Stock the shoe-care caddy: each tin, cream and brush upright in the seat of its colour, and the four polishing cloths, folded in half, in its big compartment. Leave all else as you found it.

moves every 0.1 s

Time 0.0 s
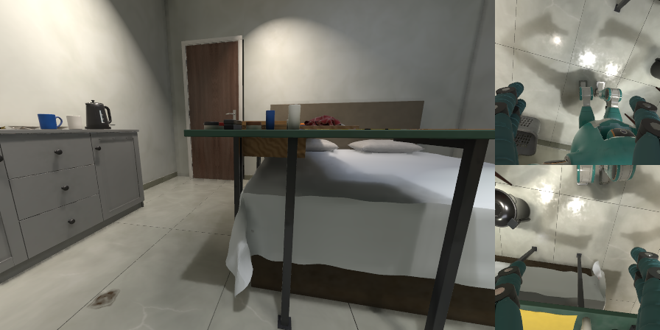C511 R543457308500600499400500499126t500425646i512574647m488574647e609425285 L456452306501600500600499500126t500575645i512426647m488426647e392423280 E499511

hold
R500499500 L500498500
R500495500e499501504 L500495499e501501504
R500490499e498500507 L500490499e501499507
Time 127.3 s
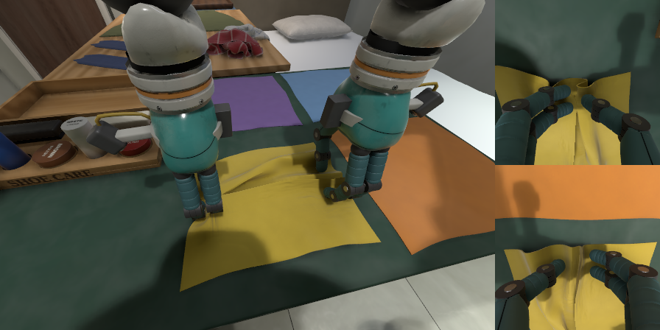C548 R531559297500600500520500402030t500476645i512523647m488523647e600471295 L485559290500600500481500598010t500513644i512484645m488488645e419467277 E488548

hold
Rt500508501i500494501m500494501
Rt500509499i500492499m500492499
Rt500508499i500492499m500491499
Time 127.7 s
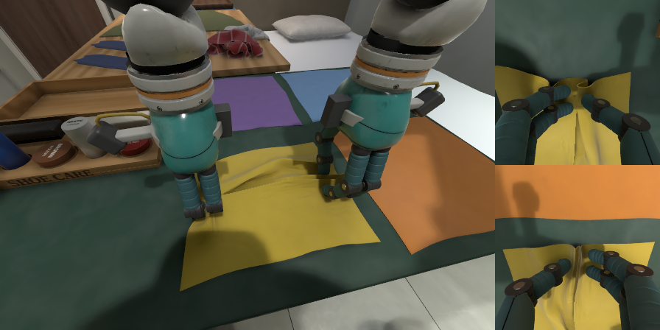C548 R531559296501600499520499402017t500485646i512521648m488517648e600471295 L485559290500600500481500598010t500513644i512484645m488488645e419467277 E488548

Rt500506499i500491499m500491498
Rm500492499
Ri500491499m500495499
Ri500491498
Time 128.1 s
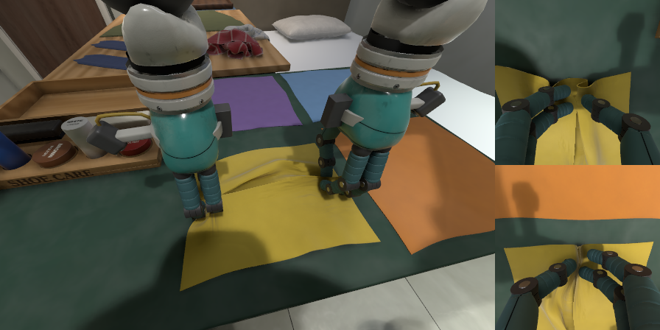C548 R531559296501600499520499402007t500490645i512520648m488508646e600471295 L485559290500600500481500598010t500513644i512484645m488488645e419467277 E488548

Ri500490498
hold
Ri500491498
Ri500491498
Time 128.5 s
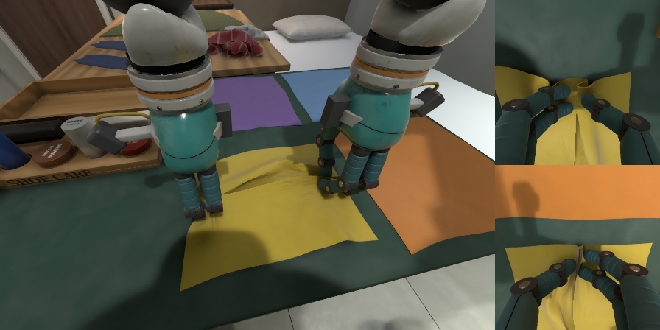C548 R531559296501600499520499402004t500490646i512516648m488507646e600471295 L485559290500600500481500598010t500513644i512484645m488488645e419467277 E488548

Ri500491498
R500500501
hold
R500498501
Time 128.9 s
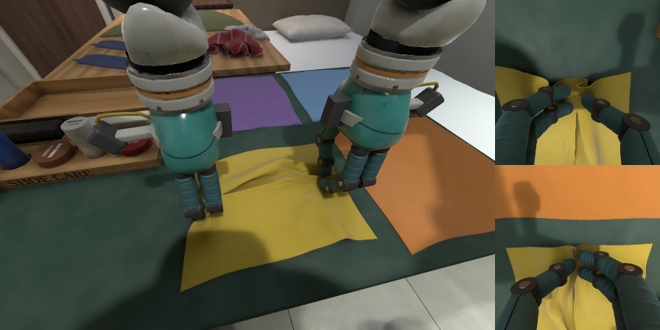C548 R531559297500600500520500402001t500490646i512509646m488508646e600471295 L485559290500600500481500598010t500513644i512484645m488488645e419467277 E488548

hold
hold
hold
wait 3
Lt500514501
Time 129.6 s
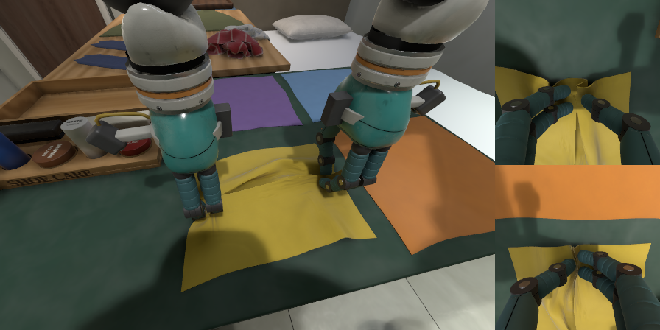C548 R531558297500600500520500402001t500490646i512508646m488508646e600471295 L485559290500600500481500598011t500514644i512484645m488488645e419467277 E488548

Lt500518504
Lt500520504
Lt500520503
Lt500520502
